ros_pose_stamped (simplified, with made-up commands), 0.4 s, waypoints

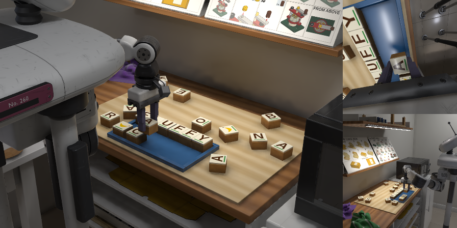R 540 28 940, 0 0 -100, -100 3 0, 38. Base. Camera -408 -843 1624, 69 57 -45, 64 -77 0
pose: {position: {x: 0.5395, y: 0.0280, z: 0.9401}, orientation: {x: -0.696, y: 0.718, z: 0.003, w: 0.000}}
gripper: {position: 0.0378}
base: {forward: 0.0000, left: 0.0000, turn_left: 0.000}

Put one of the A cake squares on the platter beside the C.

pose: {position: {x: 0.5397, y: 0.0309, z: 0.8998}, orientation: {x: -0.696, y: 0.718, z: 0.003, w: 0.006}}
gripper: {position: 0.0365}
base: {forward: -0.0002, left: 0.0000, turn_left: 0.000}
